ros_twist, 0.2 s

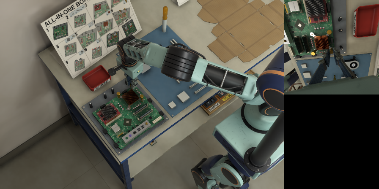R 510 238 74, 0 -1 -100, 99 16 0, 15. Base. Camera -184 678 1521, 38 -27 -88, -61 -80 -2

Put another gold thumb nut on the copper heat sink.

twist: {linear: {x: -0.002, y: -0.001, z: 0.000}, angular: {x: 0.03, y: -0.03, z: -2.04}}
gripper: {position: 0.000}
cmd_vel: {linear: {x: 0.000, y: 0.000}, angular: {z: 0.00}}
